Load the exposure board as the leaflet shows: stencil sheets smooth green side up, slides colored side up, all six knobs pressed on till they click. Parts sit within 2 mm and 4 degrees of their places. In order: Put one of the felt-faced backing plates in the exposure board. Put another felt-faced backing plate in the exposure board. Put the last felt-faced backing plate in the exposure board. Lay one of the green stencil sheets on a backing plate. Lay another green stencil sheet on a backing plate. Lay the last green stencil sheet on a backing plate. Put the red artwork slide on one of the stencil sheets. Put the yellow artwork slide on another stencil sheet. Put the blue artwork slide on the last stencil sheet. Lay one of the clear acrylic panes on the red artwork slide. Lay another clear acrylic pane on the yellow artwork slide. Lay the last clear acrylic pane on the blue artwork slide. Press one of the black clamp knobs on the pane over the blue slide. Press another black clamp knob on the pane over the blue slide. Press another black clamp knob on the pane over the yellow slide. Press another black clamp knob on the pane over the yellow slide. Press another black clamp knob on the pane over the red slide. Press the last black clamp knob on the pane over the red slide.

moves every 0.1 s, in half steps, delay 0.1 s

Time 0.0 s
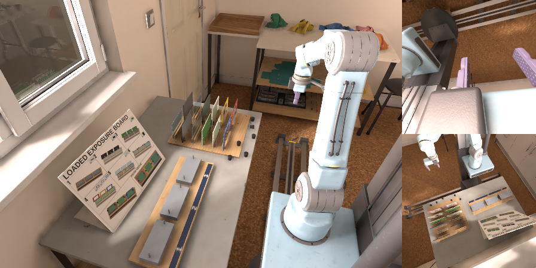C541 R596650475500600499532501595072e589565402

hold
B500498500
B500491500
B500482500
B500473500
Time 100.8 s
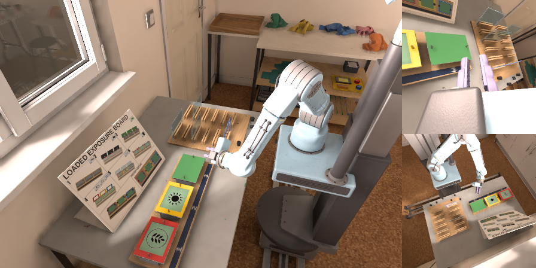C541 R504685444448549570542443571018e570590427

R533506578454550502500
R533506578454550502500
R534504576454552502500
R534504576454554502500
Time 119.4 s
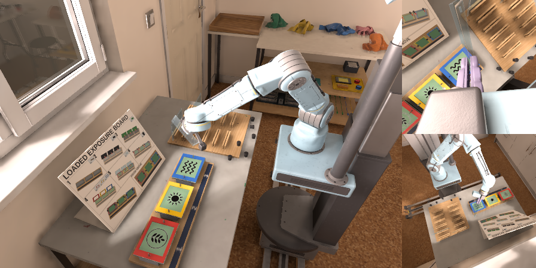C541 R482670458474572564571469564003e565591431

R480494386544452497500
R480494381546450498500
R480496381546452496500
R479498383546454496500
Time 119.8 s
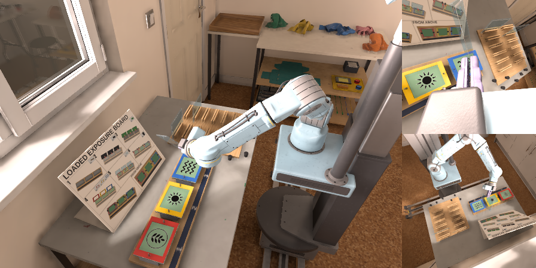C541 R477669429447547571540440570003e573604408

R479508383546454496500
R481524382547454494500
R481548378550454493500
R480570380548456492500
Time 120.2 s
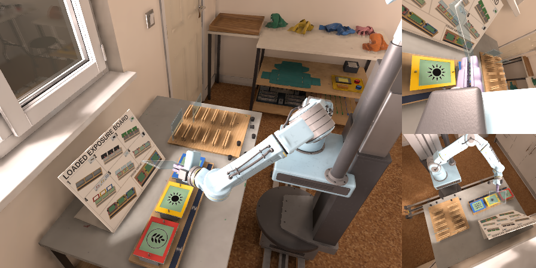C541 R473674403426526562514416553003e578620395

R480582380546456491500
R480590380547454489500
R483590388545458489500
R487592403538464490500
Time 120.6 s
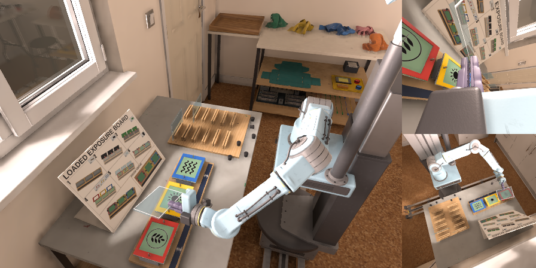C541 R468693377410514542494402521003e577643387

R490584429529474492500
R492570456518484495500
R494550480508492497500
R496530494
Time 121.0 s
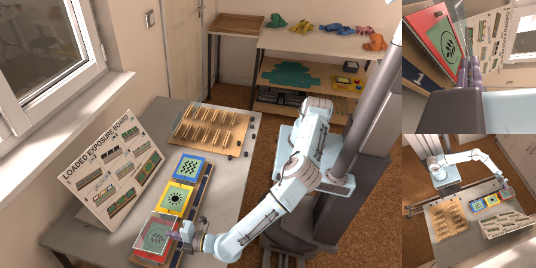C541 R467708366406513531488401504003e575659386

R497512501
R498504504500500500500
hold
hold
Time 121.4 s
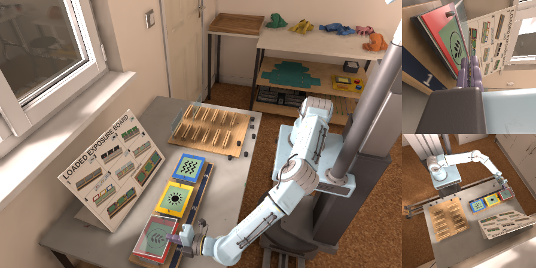C541 R466710366406513531488401504003e574660386

R500500500
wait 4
R499502502
R501506503499502502500
R501512503
R500514500
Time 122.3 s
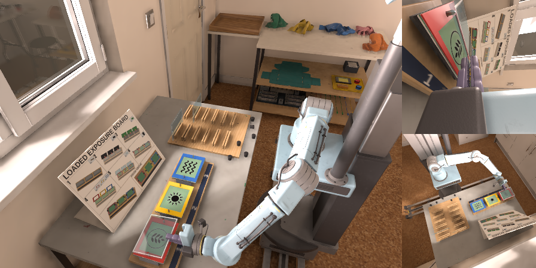C541 R466710366406513531488401505003e574661386

R500514500
R500510500
R500506500
hold
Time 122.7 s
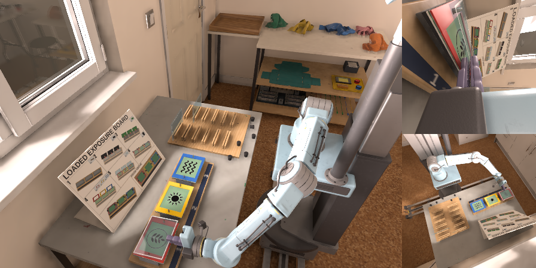C541 R466713366406513532488401505003e574663386

hold
hold
R500500500500500500512
hold
hold
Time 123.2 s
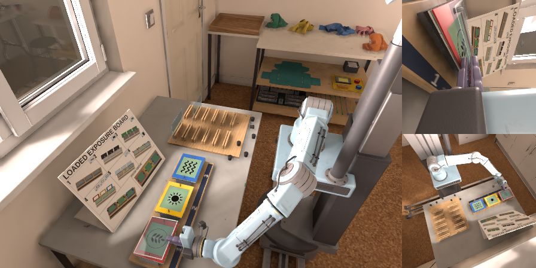C541 R466714366406513532488401505004e574664387

hold
R501500498
R503500499
R511500496
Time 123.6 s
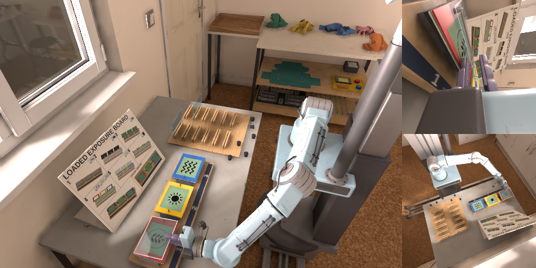C541 R467714366406513532488401505018e574664386

R523500493
R531498491
R534496490
R527480495496504500500
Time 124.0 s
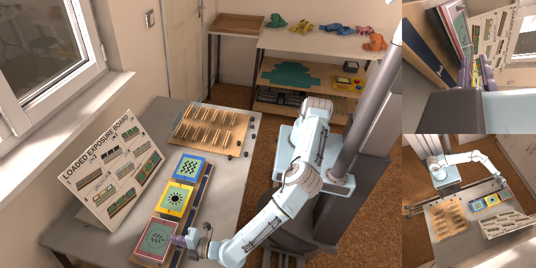C541 R473713364406513531488401505018e579661384

R514452509489510504500
R502420532479520507500
R497402561467530509500
R494398590457538510500
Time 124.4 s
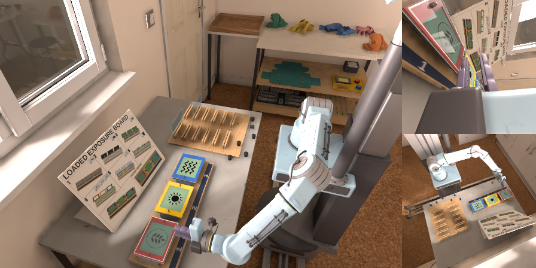C541 R474701369409513540493402518018e581653384

R494412615452544512500
R492438632450546511500
R492472636451546510500
R491494638449548509500
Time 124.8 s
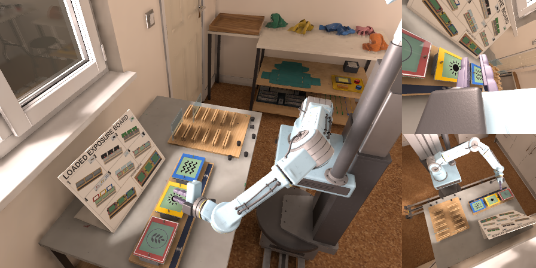C541 R473684397426526562515417554018e576629391

R492504636448548506500
R493506634451548505500
R495506631453550506500
R495506631451550505500
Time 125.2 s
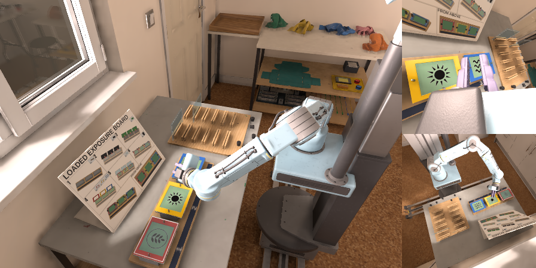C541 R472685426449548571543442570018e566617404

R495506631452550503500
R494506628454550502500
R493506625454550502500
R494504628456552503500
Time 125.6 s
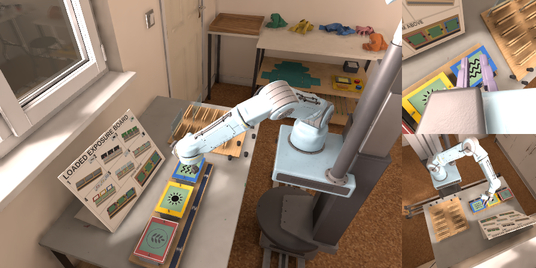C541 R471687454473571565570469564018e554606425

R494504628456554503500
R493504625456554503500
R493504625458554504500
R494504624460554505500
